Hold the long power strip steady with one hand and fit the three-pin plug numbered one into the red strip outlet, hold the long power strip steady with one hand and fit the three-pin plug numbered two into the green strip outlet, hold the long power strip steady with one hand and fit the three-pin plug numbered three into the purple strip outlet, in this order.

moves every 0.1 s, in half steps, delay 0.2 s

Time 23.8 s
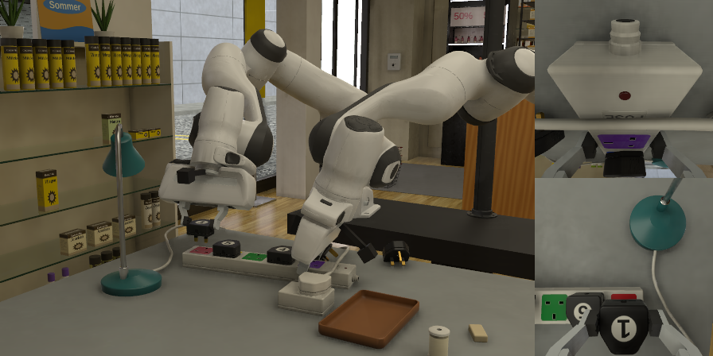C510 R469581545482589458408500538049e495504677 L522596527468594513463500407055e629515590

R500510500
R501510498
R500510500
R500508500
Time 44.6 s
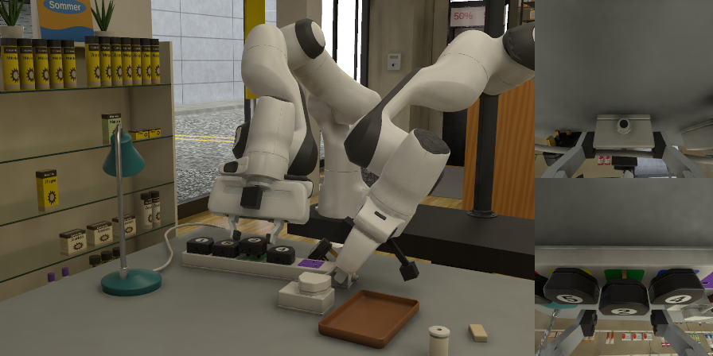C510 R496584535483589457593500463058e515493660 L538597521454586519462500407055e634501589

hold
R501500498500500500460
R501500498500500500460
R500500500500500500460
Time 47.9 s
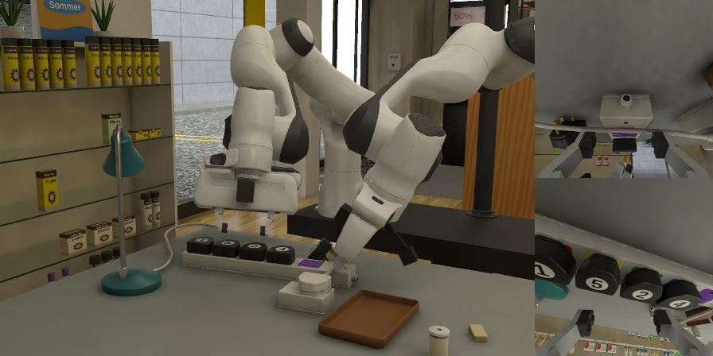C510 R490582538493593464600508501071e508495665 L537589523458589517464501407060e635497592

R469498516511438501500 L472490578487488451500
R468498515510438498500 L470498577485488450500
R470500514508438497500 L472508573485488454500
R470504514507440495500 L475514568486490461500
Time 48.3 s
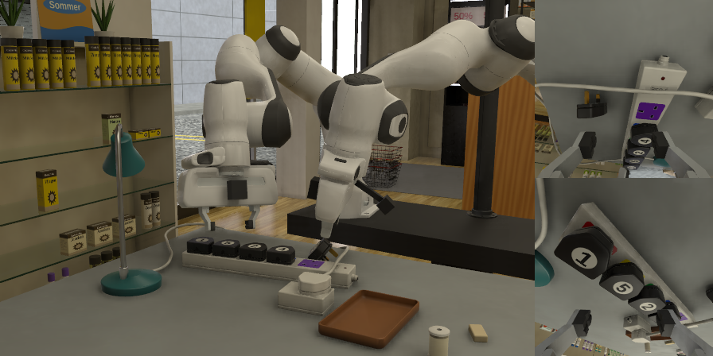C510 R484581542506597475587507549071e501502668 L532580537486599507472503404060e632500602

R469506516505444494500 L482516549491494473500
R471508512501450494500 L491514527495498484500
R479508510500464496500 L499510511
R487506507502478496500 L499504506501500498500
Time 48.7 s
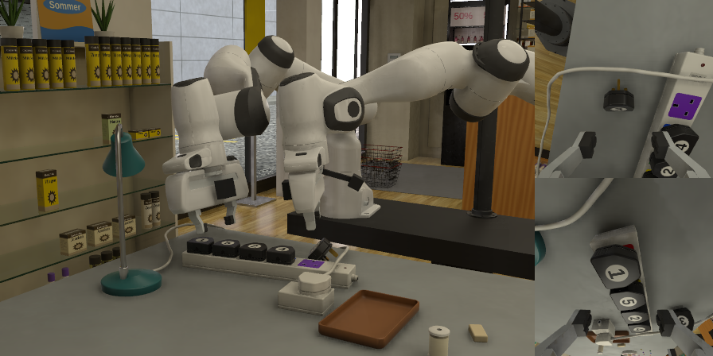C510 R477581545519597486555501583071e499509666 L526581552514599497481500402060e627513602

R495502502
R498502499500500500500 L501502498501500498500
hold
R500498500
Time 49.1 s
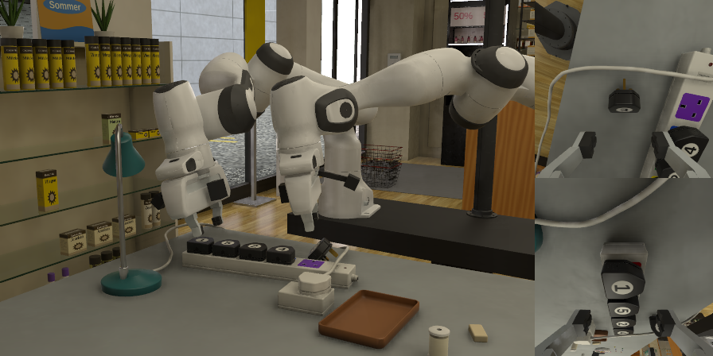C510 R474583547525596491538499593071e499514664 L526582553517598496481500402060e627516601

R500500500 L500502500
R500514500 L500514500
R503530499 L503528499
R505540498 L504542497
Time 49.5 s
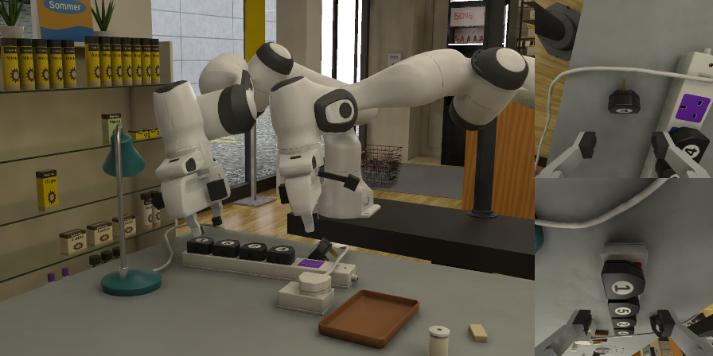C510 R474583547524597490538500592071e499513665 L526583553518598497481500402060e627517600

R505542498e494522499 L503544499
R505542498 L503540499
R503534499 L504532502
R504520497 L503520499
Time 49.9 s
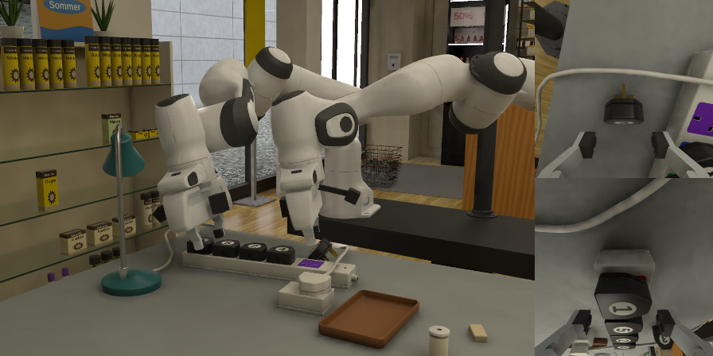C510 R475590547524596490538500592071e499517664 L526591553518598497481500402060e626519600

R500512500499500502500 L500512500
hold
hold
L500500500
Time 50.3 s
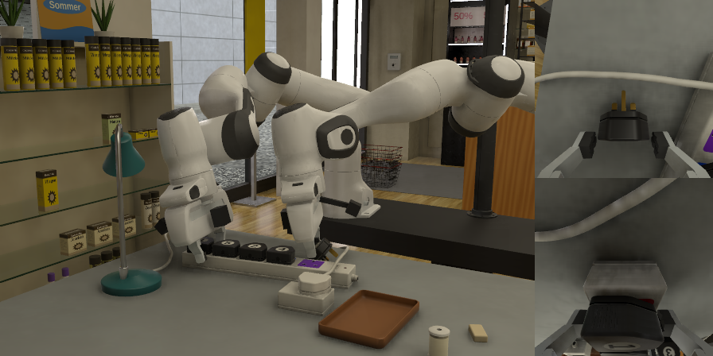C510 R475596546524597490538500592071e499520663 L527596553518598497481500402060e626521601

R500500500500500500460 L500500500500500500460
R500500500500500500460 L500502500500500500460e499506506
R500502500500500500460 L500502500500500500460
R500502500500500500460
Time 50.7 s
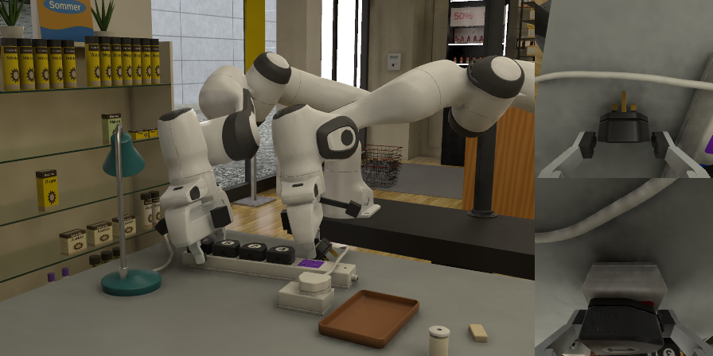C510 R475596547524597490538500592071e499520663 L527596553518598497481500402060e626521601

R500502500500500500490 L501498498500500500490
R502502501500500500490 L500498500500500500490
R502502501500500500490 L500498500500500500490
L500500500
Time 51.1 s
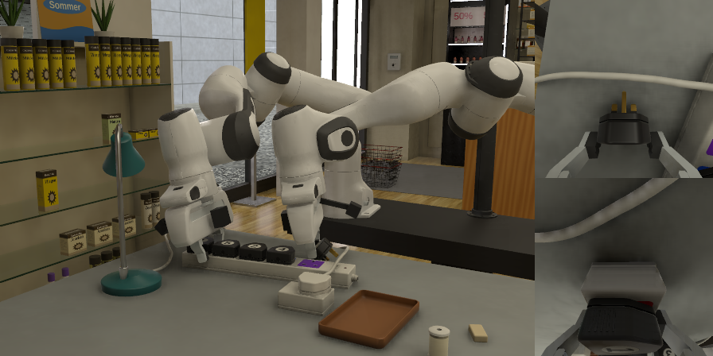C510 R475596546524597490538500592055e499520663 L527596553518598497481500402049e626522602

hold
hold
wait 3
L499480497499498502500
L499456493496492504500
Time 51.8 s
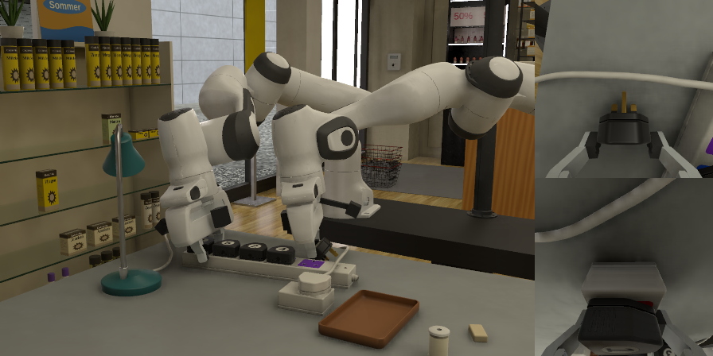C510 R476596547524597490538500592055e499520663 L527596553518598497481500402049e626522602

L497436483486476511500
L496434473477460515500
L493448465471450521500
L493468461469448525500
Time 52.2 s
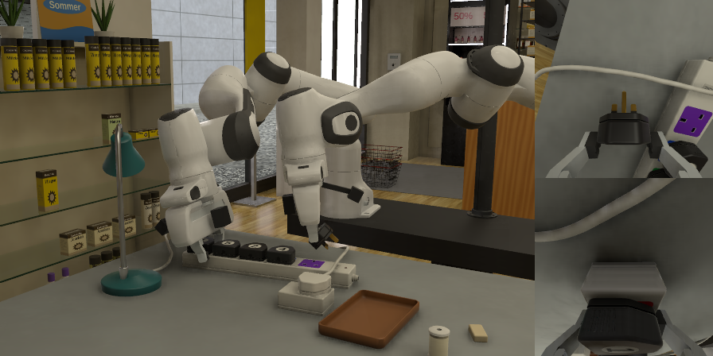C510 R476596547524597490538500592055e499520663 L527586550513599492495492400049e627516605

L493486461472448528500e502498548
L493492461472448533500
L494496459474448534500
L492498458477448537500
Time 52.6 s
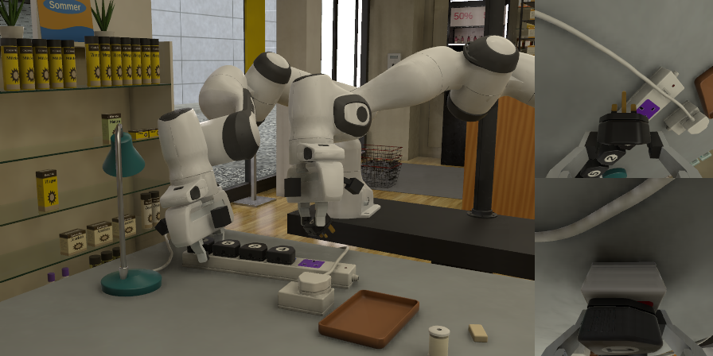C510 R476596547524597490538500592055e499520663 L525579541499596474538476411049e628511613

L493502456479450541500
L492504458481452542500
L494506459484458541500
L495508462485464537500e494544512
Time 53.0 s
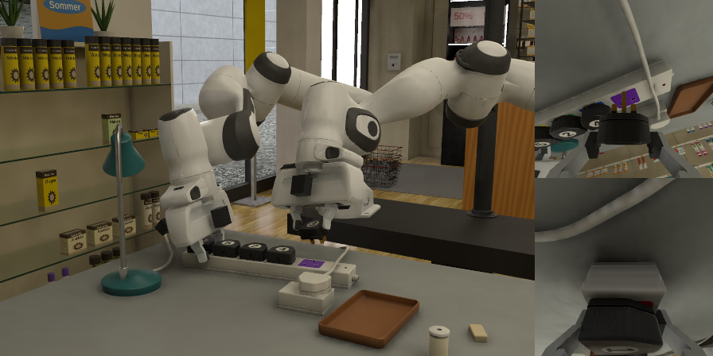C510 R476596547524597490538500592055e499520663 L523579532486589456576481438049e628515620

L495508470490474529500
L496508482494486517500
L498504490496494507500
L499504497499498502500
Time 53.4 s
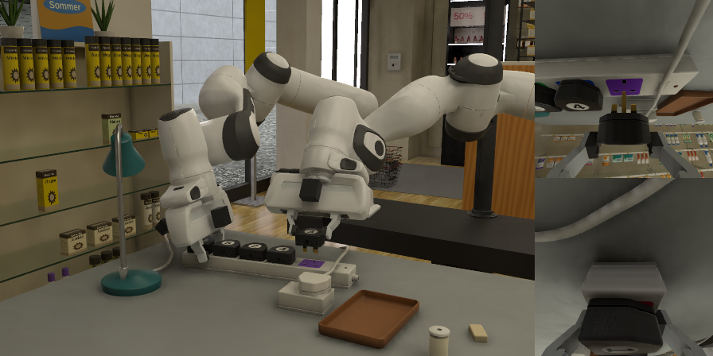C510 R476596547524597490538500592055e499520663 L522580525477580444592499460049e627523622

hold
hold
hold
L502504501
L503508499
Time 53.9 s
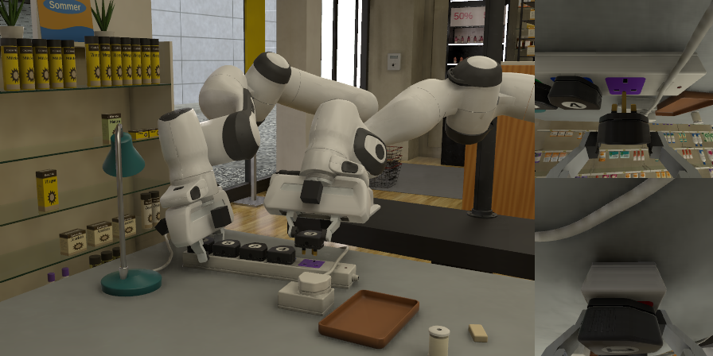C510 R476596547524597490538500592055e499520663 L522580524476579443592500462049e626524622

L502510501
L500510500500498500500
L500510500
L501510498
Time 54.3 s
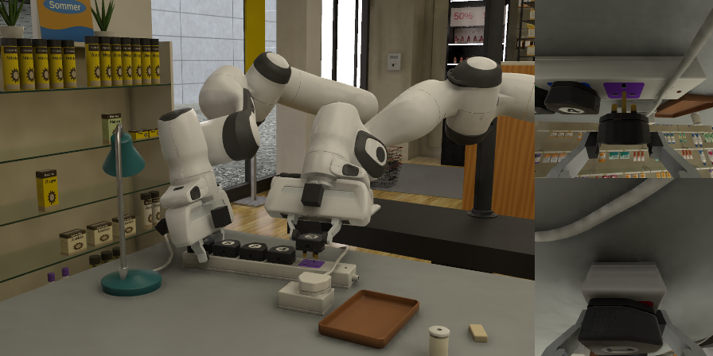C510 R476596547524597490538500592055e499520663 L522582524477579443593500462049e626524622

L501510498
L500510500
L499510502
L500510500
